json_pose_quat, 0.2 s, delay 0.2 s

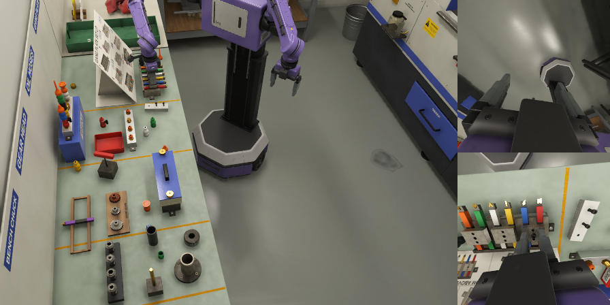R 514 -190 80, -1 0 -100, 62 79 0, 24. L 380 431 246, 0 0 -100, 0 -100 0, 94. Base. Camera 1646 858 1351, -57 -30 -76, -52 85 6
{"right": {"position": [0.514, -0.190, 0.080], "rotation": [0.003, -0.327, -0.945, 0.000], "gripper": 0.024}, "left": {"position": [0.380, 0.431, 0.246], "rotation": [0.000, 1.000, 0.000, 0.000], "gripper": 0.094}, "base": [0.000, 0.000, 0.000]}

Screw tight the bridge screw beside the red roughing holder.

{"right": {"position": [0.514, -0.191, 0.078], "rotation": [0.002, 0.242, -0.970, -0.003]}}
